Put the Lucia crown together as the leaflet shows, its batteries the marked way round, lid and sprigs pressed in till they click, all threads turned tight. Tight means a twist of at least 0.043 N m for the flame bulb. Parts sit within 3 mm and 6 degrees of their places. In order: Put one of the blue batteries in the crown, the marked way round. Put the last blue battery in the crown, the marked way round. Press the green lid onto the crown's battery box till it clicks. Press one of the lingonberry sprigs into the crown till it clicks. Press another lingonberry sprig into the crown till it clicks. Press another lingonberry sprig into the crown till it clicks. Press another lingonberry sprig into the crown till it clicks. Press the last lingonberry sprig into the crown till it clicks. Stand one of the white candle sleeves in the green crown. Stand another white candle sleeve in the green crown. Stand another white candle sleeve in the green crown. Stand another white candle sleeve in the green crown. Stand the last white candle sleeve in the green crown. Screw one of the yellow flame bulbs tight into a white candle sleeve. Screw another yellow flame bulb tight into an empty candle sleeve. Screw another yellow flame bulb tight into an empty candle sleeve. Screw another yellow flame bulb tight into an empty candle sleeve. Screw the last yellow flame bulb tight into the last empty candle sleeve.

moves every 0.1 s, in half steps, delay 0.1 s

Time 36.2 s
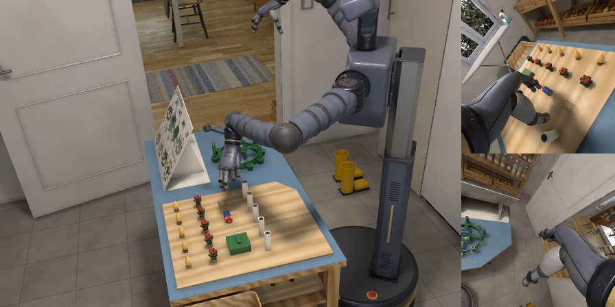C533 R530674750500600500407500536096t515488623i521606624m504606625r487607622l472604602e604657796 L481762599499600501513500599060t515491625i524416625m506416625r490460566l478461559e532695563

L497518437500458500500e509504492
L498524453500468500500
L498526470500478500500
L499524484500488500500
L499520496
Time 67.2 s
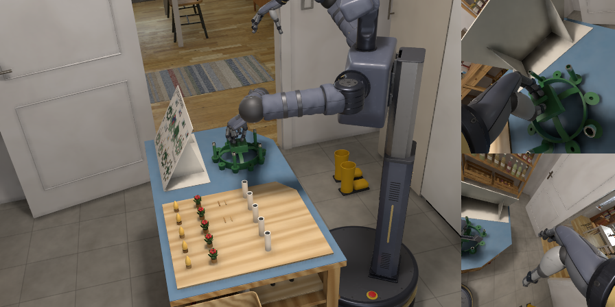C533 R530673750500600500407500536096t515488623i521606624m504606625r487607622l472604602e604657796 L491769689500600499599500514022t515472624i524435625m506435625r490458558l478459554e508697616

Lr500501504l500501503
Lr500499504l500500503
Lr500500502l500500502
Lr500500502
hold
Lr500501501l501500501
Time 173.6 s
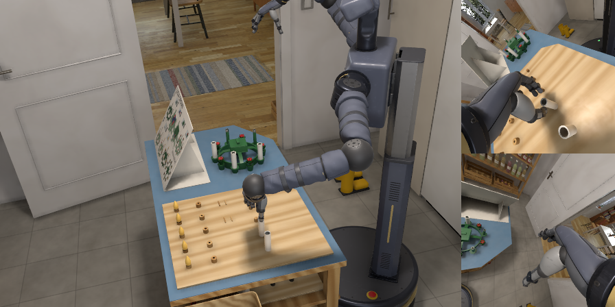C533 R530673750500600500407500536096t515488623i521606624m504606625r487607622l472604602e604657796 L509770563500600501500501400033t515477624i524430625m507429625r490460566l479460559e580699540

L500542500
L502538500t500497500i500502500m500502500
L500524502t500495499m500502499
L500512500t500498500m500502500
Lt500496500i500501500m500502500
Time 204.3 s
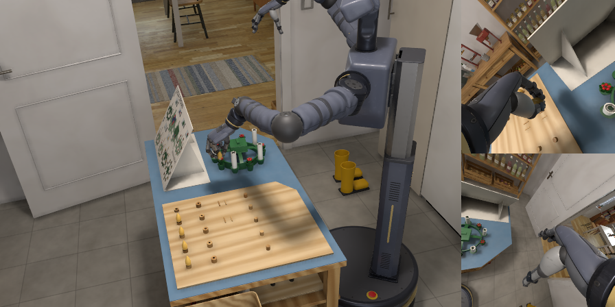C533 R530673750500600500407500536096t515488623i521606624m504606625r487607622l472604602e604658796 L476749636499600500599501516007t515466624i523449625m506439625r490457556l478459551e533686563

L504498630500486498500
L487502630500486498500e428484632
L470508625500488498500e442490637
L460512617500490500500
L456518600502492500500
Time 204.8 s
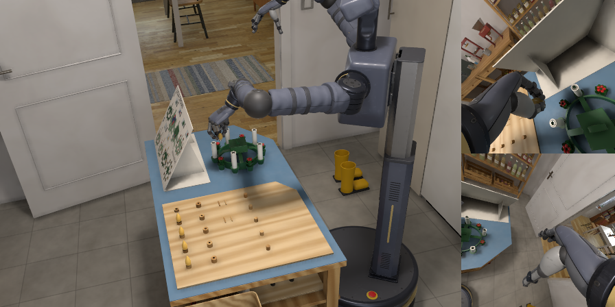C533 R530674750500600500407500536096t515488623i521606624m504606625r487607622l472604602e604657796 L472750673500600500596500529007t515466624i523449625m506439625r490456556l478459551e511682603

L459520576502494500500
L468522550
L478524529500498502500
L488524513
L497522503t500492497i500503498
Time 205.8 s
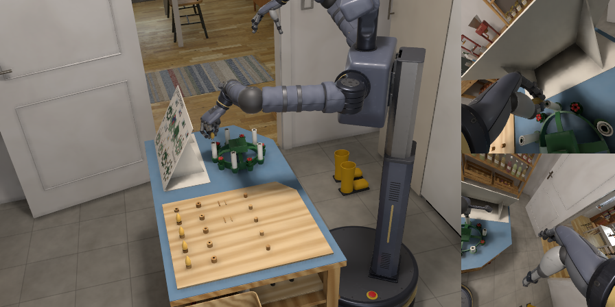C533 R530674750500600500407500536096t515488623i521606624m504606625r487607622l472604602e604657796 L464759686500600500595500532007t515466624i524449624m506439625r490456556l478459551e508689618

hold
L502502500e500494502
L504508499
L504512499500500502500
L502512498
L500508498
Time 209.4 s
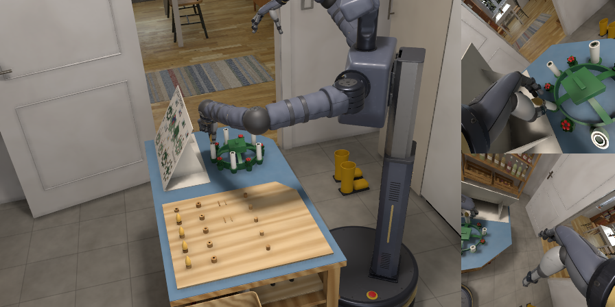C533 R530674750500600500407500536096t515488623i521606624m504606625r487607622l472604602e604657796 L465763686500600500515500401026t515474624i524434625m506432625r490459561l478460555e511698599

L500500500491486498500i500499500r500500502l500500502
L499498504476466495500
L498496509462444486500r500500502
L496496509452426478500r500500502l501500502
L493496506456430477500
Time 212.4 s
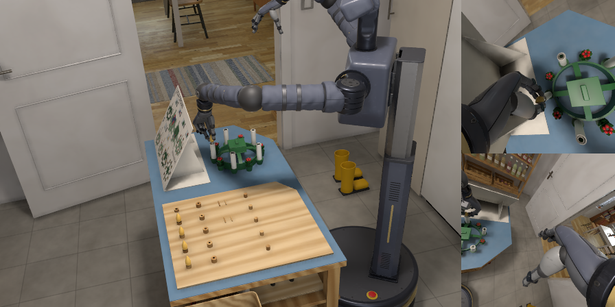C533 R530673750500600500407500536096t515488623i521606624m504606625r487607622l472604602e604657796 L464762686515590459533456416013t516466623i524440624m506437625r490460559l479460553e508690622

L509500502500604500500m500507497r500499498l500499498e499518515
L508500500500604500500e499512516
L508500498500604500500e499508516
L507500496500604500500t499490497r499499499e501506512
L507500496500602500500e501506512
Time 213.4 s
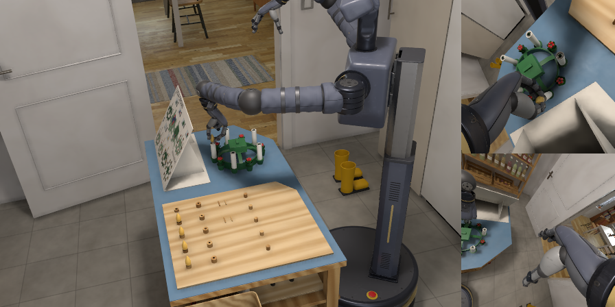C533 R530673750500600500407500536096t515488623i521606624m504606625r487607622l472604602e604657796 L465763685456590501410456500012t516466624i524440624m506438625r490458556l478459551e508695626

L498500492498602500500e498486500
L499500494498588500500
L499500494498568500500t499490497r500499499
L500500498500542498500t499495499i500501500m500503499r500499500
L500500498500518500500t500501500i500499500m500499500r500501500
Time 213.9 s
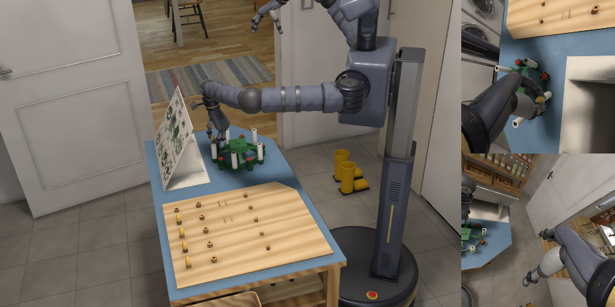C533 R530674750500600500407500536096t515488623i521606624m504606625r487607622l472604602e604657796 L465763685467590529432456559013t516466624i524440624m506438625r490458556l478459551e508693625

L500500500t500502500i500498500m500498500r500501500
Lt500503500i500497500m500497500
Lt500503500i500496500m500496500
Lm500497500
Lt500503500i500498500r500501502l500501501
Lt499503500i500498501r500501506l501502505
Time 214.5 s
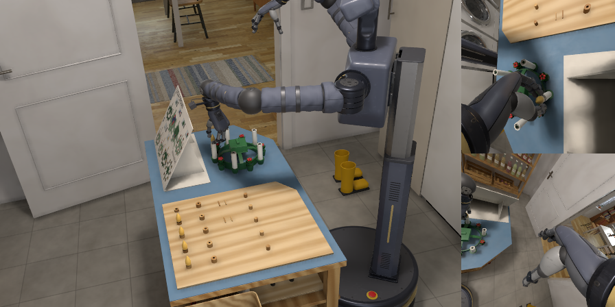C533 R530674750500600500407500536096t515488623i521606624m504606625r487607622l472604602e604657796 L465763685467590529434456560022t516471624i524435624m506433625r490459557l478459551e508693625

L502500500500484500500i500498501m501500500r500500505
L502500502500458500500r500500503l500501503
L501500506500432500500i500499500r500500502l500500502e500502510
L502500508500412500500i500499500r500500502l500500502
L501498506502400500500r500500502
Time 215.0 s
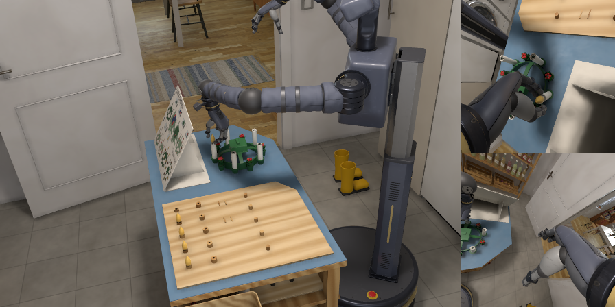C533 R530674750500600500407500536096t515488623i521606624m504606625r487607622l472604602e604657796 L465763685457590511413456524025t515473624i524433625m506433625r490460563l478461557e508694627

L501500506502398500500r500500502l500500502e498502502
L499500506500398500500r500500502
L497498507500396500500r500500502
L495500505502396500500l501500501e498496492
L493498504500398502500
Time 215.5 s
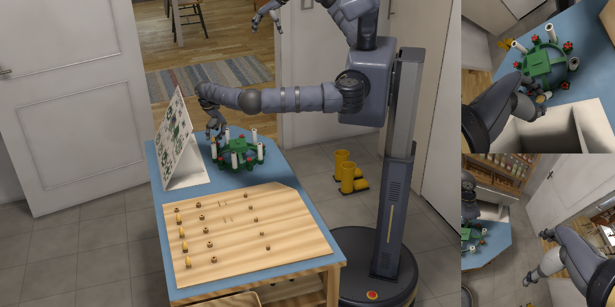C533 R530673750500600500407500536096t515488623i521606624m504606625r487607622l472604602e604657796 L465763686467590472432456442026t515473624i524433625m507433625r490459566l478461559e508694627

L495498503500398502500
L495500503502398500500
Re500500498 L494500501502398500500e499486484
L494500499500398500500
L494500499500396502500
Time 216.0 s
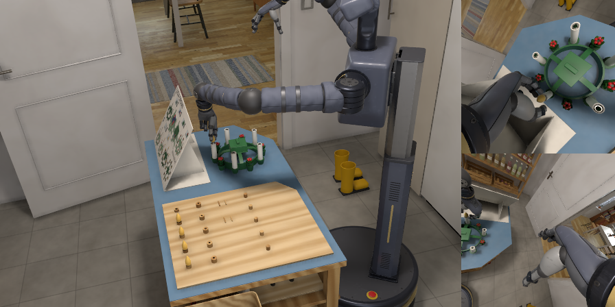C533 R530674750500600500407500536096t515488623i521606624m504606625r487607622l472604602e604657796 L464763685504590457509456410026t515473624i524433625m507433625r490459566l479461560e508691623

L494500499500396502500e501480485
L495500497500414500500
L495498497502438500500
L498500498500464500500e502490498
hold
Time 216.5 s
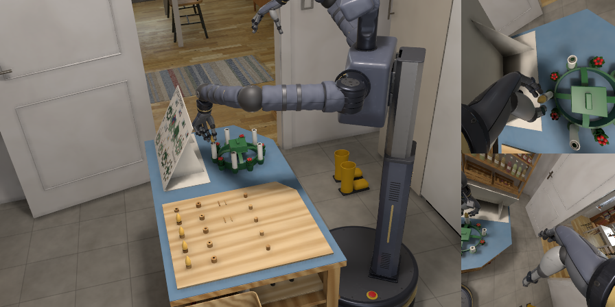C533 R530674750500600500407500536096t515488623i521606624m504606625r487607622l472604602e604657796 L464763685530590469564457436026t515473624i524433625m507433625r490459566l479461560e508688621

L502500502500498500500
hold
L500500500
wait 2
Lt500497500i500505500m500504500
hold
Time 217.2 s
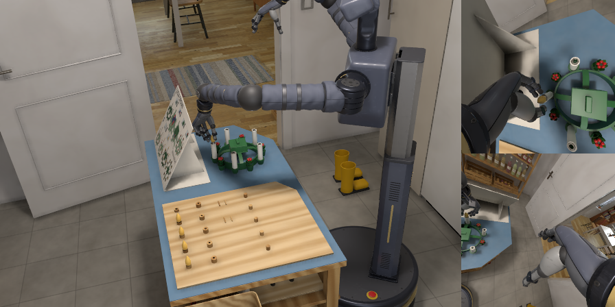C533 R530674750500600500407500536096t515488623i521606624m504606625r487607622l472604602e604657796 L464763686531590470565457437026t515473624i524433625m507433625r490459566l479461560e508687621

Li500505500m500505500
Lt500497500i500505500m500505500
Li500505500m500505500
Lt500497501i500500499m500505500
Lt500502500i500499499m500505500
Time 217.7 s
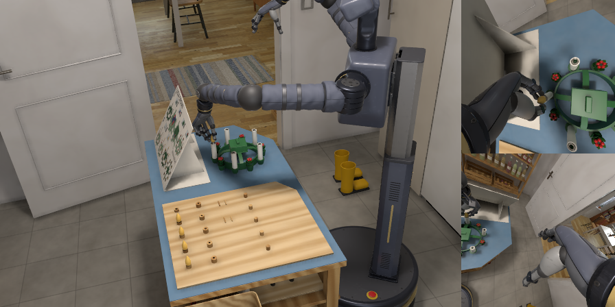C533 R530674750500600500407500536096t515488623i521606624m504606625r487607622l472604602e604657796 L464763686531590470565457437015t515470624i524439626m507441625r490459566l479461560e508687621

Lt500499500i500501500m499500500
Lt500495499i499505500m500502499l500500499
Lt500492498i499506499m500502498r500500497l500500497
L502498500500514500500
L502498502500534500500t501493498i499505498m500503498r500500497
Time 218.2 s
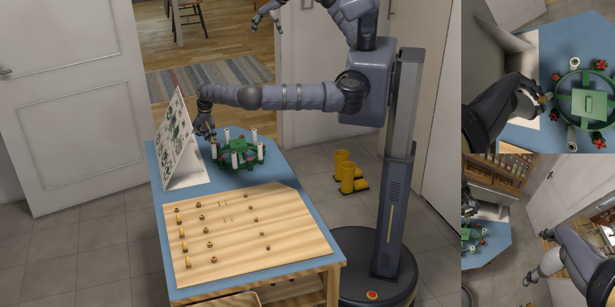C533 R530674750500600500407500536096t515488623i521606624m504606625r487607622l472604602e604657796 L464763686530590469564457436014t515469624i524439626m506442625r490459564l479461558e508688621

L505500503500560500500t501492498i499506498m500504498r500500497l501499498
L507500503500586500500l501499498e500516508
L509498502500600500500r500500497l501499498
L509498502500602500500m499503499r500500497l500500498
L508500500500602500500e499512516
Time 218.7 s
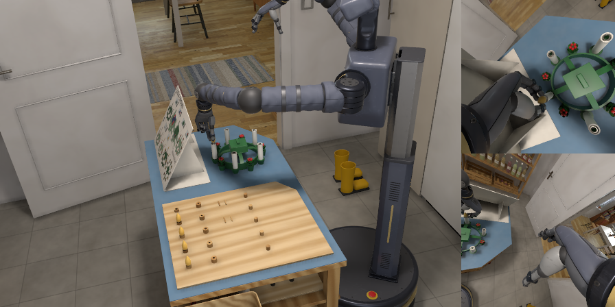C533 R530674750500600500407500536096t515488623i521606624m504606625r487607622l472604602e604657796 L464763686503590457507457410013t515469624i524439625m507443624r490459560l479460555e508692623

L508500498498604500500r500499497l500500498e500504518
L507500494498604500500e500506518
L505500495500602500500t501490497i499508498l500499498e499508515
L503500493500602500500t501489497r500499499
L505500493500604500500t501488496i498509497m500502499
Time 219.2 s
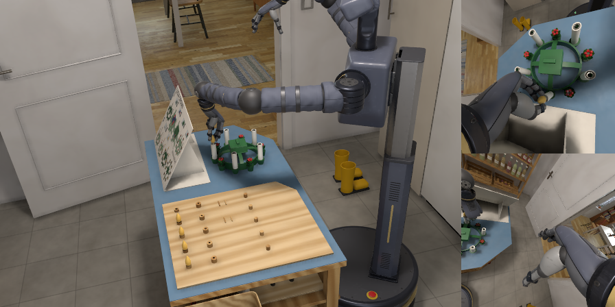C533 R530673750500600500407500536096t515488623i521606624m504606625r487607622l472604602e604657796 L465763686465590473430456443012t515468624i525439626m506444624r490459557l478459552e508694626

L502500491498604500500r499499499l500499499
L500500492498602500500r499499499e499494504
L498500492498602500500i498510497e498488502
L498498492498602500500e498490498
L496498493498590500500
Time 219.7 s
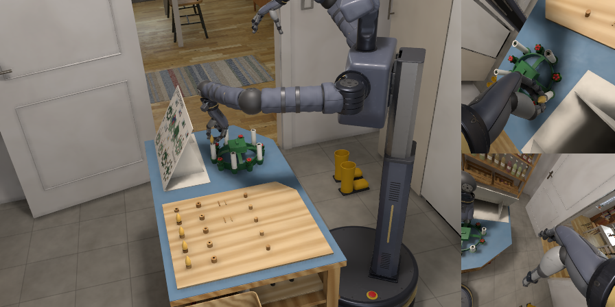C533 R530674750500600500407500536096t515488623i521606624m504606625r487607622l472604602e604658796 L465763685457590509412456517011t515468624i524439626m506444624r490457556l478458551e508694627

L497500495500568500500t501489497m500502500
L498500498500542500500t500495499i499505499m500501500
Lt500501500i500499500m500499500
Lt500501500i500498500m500498500
L500500502500500500500t500502500i500497500m500496500
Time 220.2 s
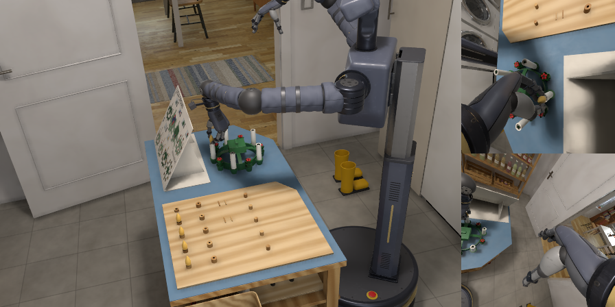C533 R530673750500600500407500536096t515488623i521606624m504606625r487607622l472604602e604657796 L465763685467590529433456560013t515469624i524438626m505444624r490457556l478458551e508693625

Lt500503500i500496500m500495500
L502500500t500505500i500494500m500492501r500501502l500501502
Lt500503500i500496499m500493501r500501504l500501503
Lm501495501r501503505l501502506
Lm501497500r500501506l501501503
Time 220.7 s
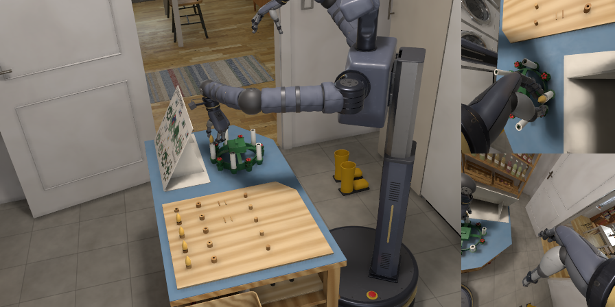C533 R530674750500600500407500536096t515488623i521606624m504606625r487607622l472604602e604657796 L465763685467590529433456560025t515474624i524432625m506435625r490459559l478459553e508693625

Li499500500
L500500500500484500500m500499500r500499503l500500502
L500498502500458500500r500500502
L503500505500432500500i500501500r500500502e500498508
L503500505500412500500l500500502
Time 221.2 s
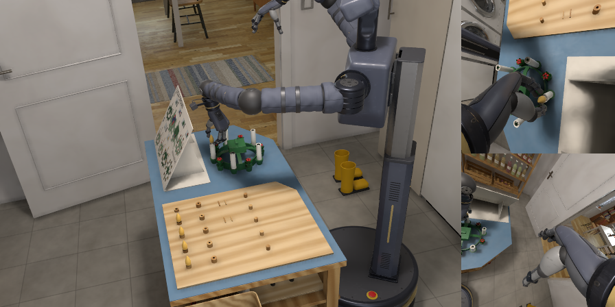C533 R530674750500600500407500536096t515488623i521606624m504606625r487607622l472604602e604657796 L465763685462590522422456545027t515474624i523432625m506433625r490459564l478460557e508693626

L501498506500402500500r500500501
L499500506502398500500
L497502507502396500500l501501501e501500496
L497500507500396500500
L497498507500398500500
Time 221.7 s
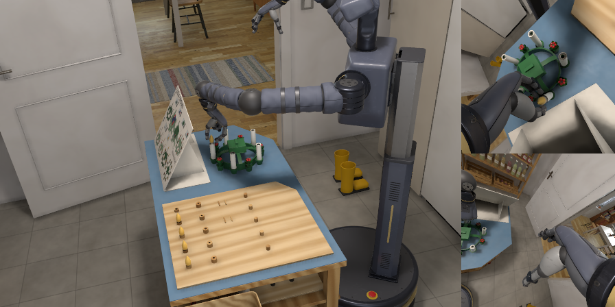C533 R530674750500600500407500536096t515488623i521606624m504606625r487607622l472604602e604657796 L465763685459590486415456472026t515474624i524433625m506433625r490460566l478460559e508695627

L497500505500398502500e499496486
L495500503500398502500
L493498504502398500500e499488484
L492500502502398500500e501486484
L492498500500396502500e500482482
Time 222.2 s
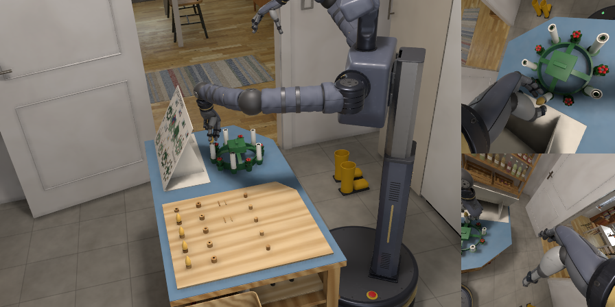C533 R530673750500600500407500536096t515488623i521606624m504606625r487607622l472604602e604657796 L464763686488590458475456414026t515474624i524433625m506433625r490460566l479461560e508693625

L494500499500396500500e501478485
L493500497500398500500
L495500497500414500500
L498498498500438502500
L500500498500464500500
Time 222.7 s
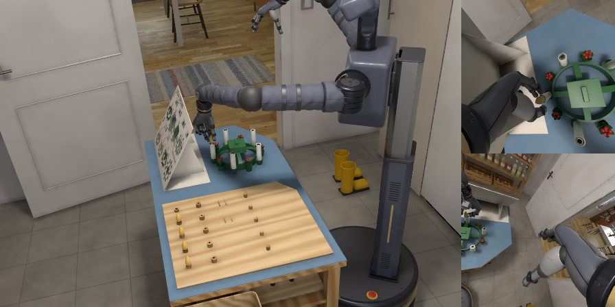C533 R530674750500600500407500536096t515488623i521606624m504606625r487607622l472604602e604657796 L464763685526590465553456428026t515474624i524433625m506433625r490460566l479461560e508688621

L500500500500486500500
hold
hold
L500498500
L498498498t500498500i500501500m500501500
L497498497t501493499i500503500m500503499r500500498l500500498
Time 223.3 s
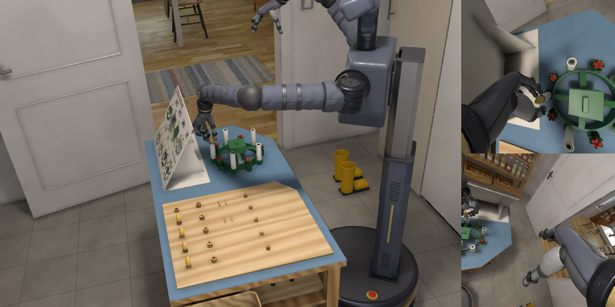C533 R530674750500600500407500536096t515488623i521606624m504606625r487607622l472604602e604657796 L464763686531590469564457437026t515474624i524433625m506433625r490460566l479461560e508688621

Lt500496500i500504500m500505500r500500501l501500500
Lt500497500i500504500r500500501l500500501
L500500500t500498501i500504500m500504501r500500501l500500501
Li500504500m500499500
Lt500497500i500505500
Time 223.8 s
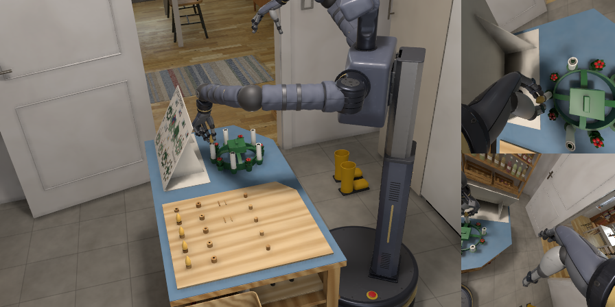C533 R530674750500600500407500536096t515488623i521606624m504606625r487607622l472604602e604657796 L463763685531590469565457437017t515469624i524437625m506437625r490460566l479461560e508688621

Lt500501500i500503500
Lt500495498i500501499m500504499
Lt501491497i499503498m500506498r500500497l500500498
Ll501500497
L500500500500504500500i499504499m500505499r500500497
L500500500500522500500r500500497l501499497
L502500502500544500500t500492498r500500497
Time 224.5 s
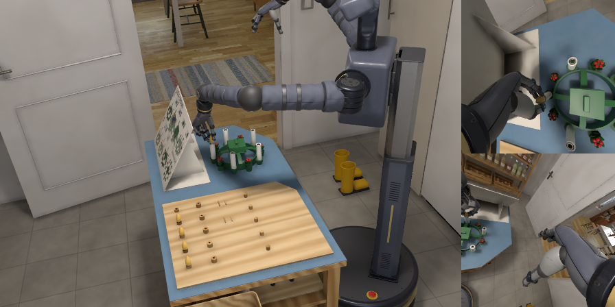C533 R530674750500600500407500536096t515488623i521606624m504606625r487607622l472604602e604657796 L464763685530590469564457436013t515467624i524440625m506437625r490460563l479461557e508688621

L505500503500570500500r500500497l500500498e498510511
L507500503500592500500r500500497l500500498
L509500502500600500500
L508500500500602498500r500499497l500499498e499518515
L508500500500604498500e500510518
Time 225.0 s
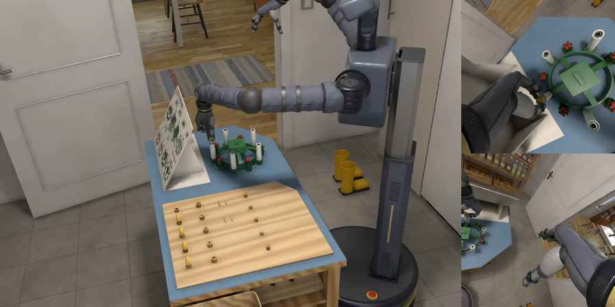C533 R530674750500600500407500536096t515488623i521606624m504606625r487607622l472604602e604657796 L464763685499590457501457410013t516467624i524440625m506438625r490460559l479460553e508692624

L508500498500604500500e500508518
L507500496500604500500i500502499r499499499l500499499e501506512
L507500494498602500500
L505500495498602500500
L505500495500604500500t499492498r500499499l500499499
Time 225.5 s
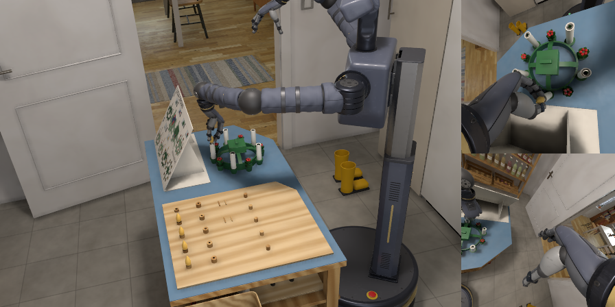C533 R530674750500600500407500536096t515488623i521606624m504606625r487607622l472604602e604658796 L464763685466590472431456442013t516467624i524440625m506438625r490459557l478459552e508694626

L503500493500604500500t499491498m500505498e500498502
L500500492498602500500t499490497i499503499r500498499
L498500492498602500500t499491498i499502500e500492500
L498500492498598498500t499492498r500499500e502492498
L498500492498580498500t499491497e500494498
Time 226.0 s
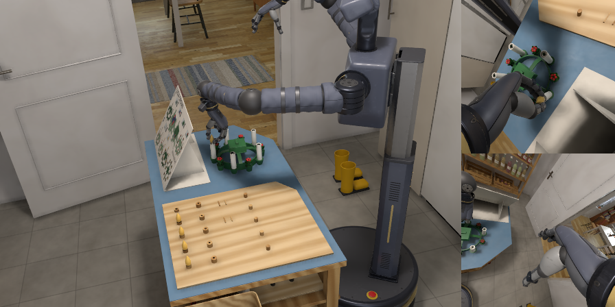C533 R530673750500600500407500536096t515488623i521606624m504606625r487607622l472604602e604657796 L464763685457590512414456524013t516467624i524440625m506438625r490457556l478458551e508694626

L499500496500558500500t499492498e499496494
L500500498500532500500t500497499i500501499m500501499
Lt500501500i500499500m500499500
Lt500502500i500497500m500497500
Lt500503500i500496500m500496500
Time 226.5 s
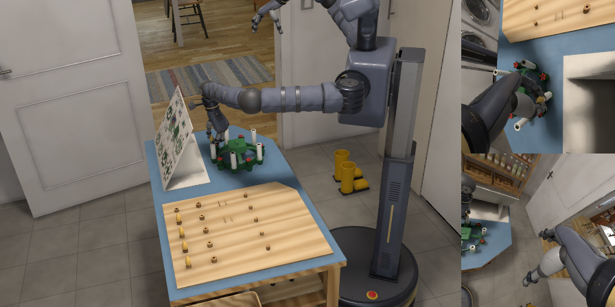C533 R530674750500600500407500536096t515488623i521606624m504606625r487607622l472604602e604657796 L464763685467590529433456560015t516468625i524439625m506437625r490457556l478458551e508693626

Lt500504500i500495500m500495500
Lt500505500i500496500r500502503l501502503
Li500497500r500501503l501503504
Lr500502506l500502504
Lr500501503l501502504
